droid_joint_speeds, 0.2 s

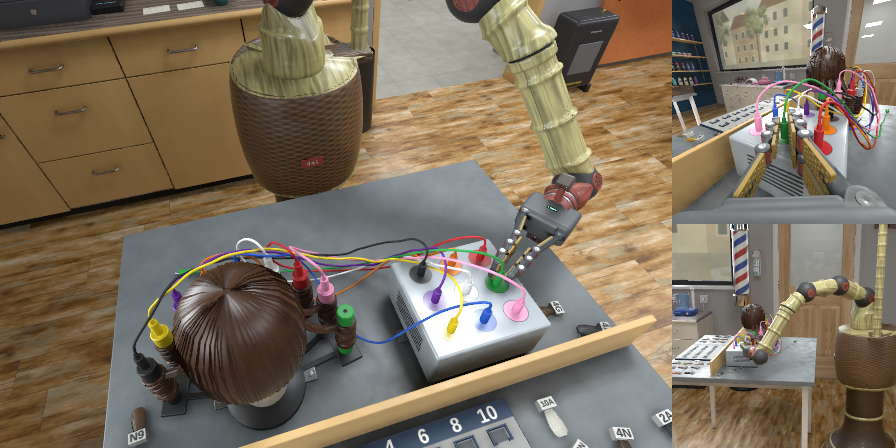R joints -41 67 17 59 -81 94 -36, 718 241 129, 53 -85 -4, -85 -53 0, 12. Torso joints 232. Base. Camera 1037 -115 674, -66 14 -74, 23 97 -2

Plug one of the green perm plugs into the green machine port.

[0.00, -0.01, 0.00, 0.00, 0.01, 0.01, 0.01, 0.83, 0.000, 0.000, 0.000, 0.00]
